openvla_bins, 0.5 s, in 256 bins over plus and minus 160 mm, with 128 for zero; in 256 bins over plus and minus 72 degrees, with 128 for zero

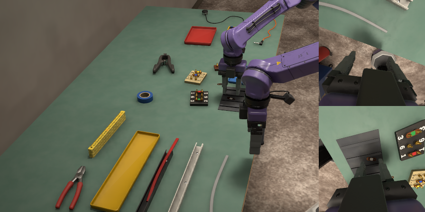R 272 -59 1608, 5 84 55, -95 -13 29, 39. L 274 96 1236, 5 84 55, 13 -55 83, 94. Camera 880, -5 -84 -55

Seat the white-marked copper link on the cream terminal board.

128 128 128 128 128 128 106 128 128 128 128 128 128 255
